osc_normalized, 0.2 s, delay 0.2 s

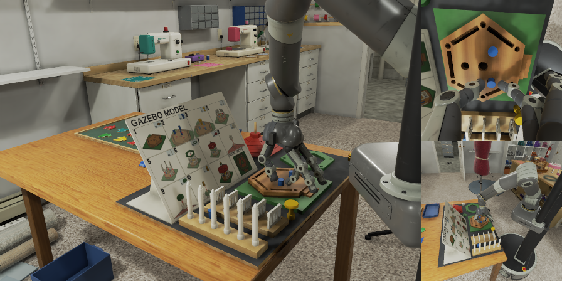R 399 269 68, 0 -1 -100, -63 -78 1, 26, tips 0 -26 176, 30 112 166, 0 23 179, -30 113 166. Base. Camera -574 468 527, 94 1 -33, -1 -100 -4

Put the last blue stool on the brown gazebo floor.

[-0.032, 0.047, 0.099, 0.004, 0.013, 0.022, 0.61, 0.000, -0.008, 0.000, 0.000, 0.007, -0.005, 0.000, 0.014, 0.000, 0.000, 0.014, -0.009, 0.000, 0.000, 0.000]
